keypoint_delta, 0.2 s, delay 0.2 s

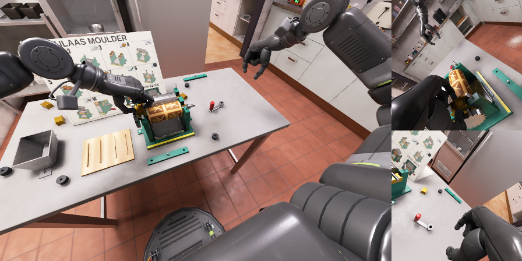R 226 253 475, 0 100 0, -54 0 84, 23, tips 15 20 125, 15 73 126, 6 44 74, -10 40 66, -21 40 59. L -166 321 317, 7 99 15, -92 12 -37, 11, tips 18 -29 107, 18 -64 108, 6 -45 62, -10 -43 56, -22 -41 51. Base. Camera 1265, 5 80 60, 100 -6 0

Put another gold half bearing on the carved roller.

R500500500502499496497499503t500500500i500500500m500500500r500500499l499500500 L503502498510499504489502496t500493497i500508496m500500500r500500500l500500500 B500500500
